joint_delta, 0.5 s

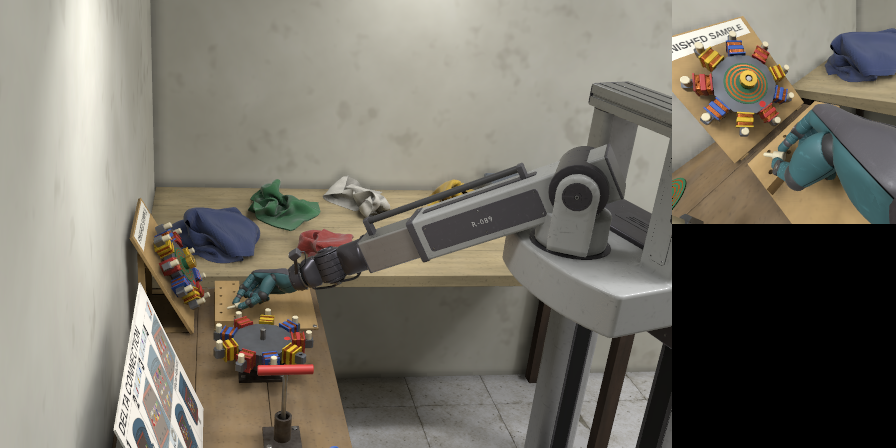R joints 44 59 110 97 -14 -35, 606 -417 43, 80 21 -56, 23 -97 -4, 0, tips 15 37 121, 16 62 122, 7 33 78, -8 29 71, -17 31 63. Torso joints 715. Base. Camera 1131 1182 986, -39 -83 -40, -91 40 7

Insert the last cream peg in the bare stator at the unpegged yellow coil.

R531522515327384594501t501503499i500497499m500500500r500500498l500501500 B500500500
